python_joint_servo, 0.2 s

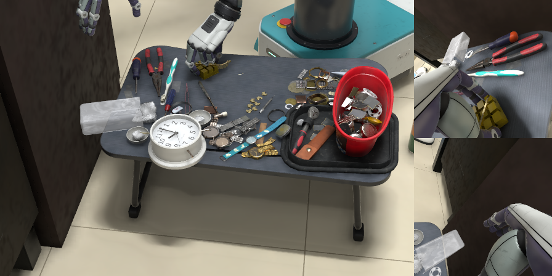R joints 97 14 -124 86 -143 55 -75, 624 2 232, 0 0 -100, 100 0 0, 93, tips 15 -10 122, 21 103 119, 4 105 123, -13 105 119, -28 101 98. L joints 8 7 -40 83 -32 -48 58, 404 10 21, 0 0 -100, -100 -1 0, 45, tips 15 -16 122, 24 -76 123, 6 -76 124, -8 -28 65, -16 -31 56. Torso joints 158. Camera 1130 1099 984, -41 -61 -68, -81 58 -4
right.servo_j([1.694, 0.243, -2.156, 1.503, -2.500, 0.958, -1.316])
right.gripper.move(0.093)
right.move_thumb(0.015, -0.010, 0.122)
right.move_index(0.021, 0.103, 0.119)
right.move_middle(0.004, 0.105, 0.123)
right.move_ring(-0.013, 0.105, 0.119)
right.move_little(-0.028, 0.101, 0.098)
left.servo_j([0.138, 0.118, -0.705, 1.447, -0.557, -0.835, 1.008])
left.gripper.move(0.045)
left.move_thumb(0.015, -0.016, 0.122)
left.move_index(0.024, -0.076, 0.123)
left.move_middle(0.006, -0.076, 0.124)
left.move_ring(-0.008, -0.028, 0.065)
left.move_little(-0.016, -0.031, 0.056)
torso.move(0.158)

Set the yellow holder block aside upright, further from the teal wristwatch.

left.gripper.move(0.049)
left.move_thumb(0.015, -0.013, 0.122)
left.move_index(0.024, -0.080, 0.123)
left.move_middle(0.006, -0.079, 0.124)
left.move_ring(-0.009, -0.028, 0.065)
left.move_little(-0.016, -0.031, 0.057)
